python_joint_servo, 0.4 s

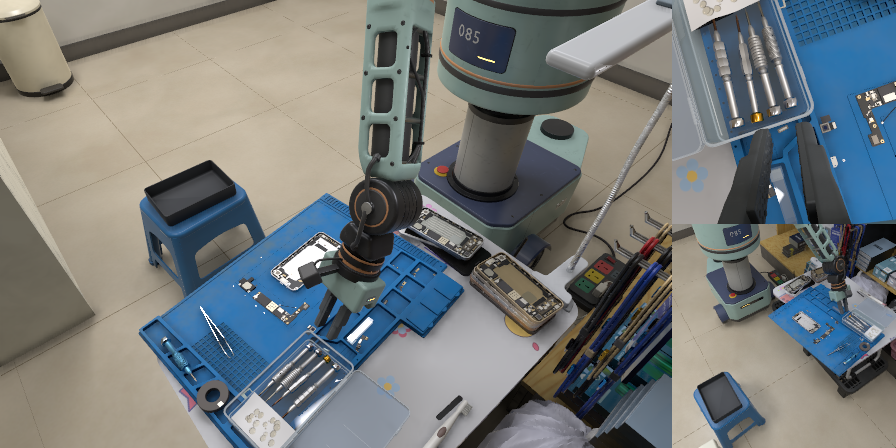R joints -8 88 22 64 -100 24 -83, 732 218 468, 49 0 -87, 1 -100 0, 18. Torso joints 20. Camera 945 521 1083, -44 -55 -71, -77 63 -1
arm.servo_j([-0.139, 1.543, 0.383, 1.121, -1.751, 0.410, -1.453])
arm.gripper.move(0.018)
torso.move(0.020)

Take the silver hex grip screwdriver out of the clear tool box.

arm.servo_j([-0.226, 1.663, 0.358, 0.924, -2.336, 0.487, -0.919])
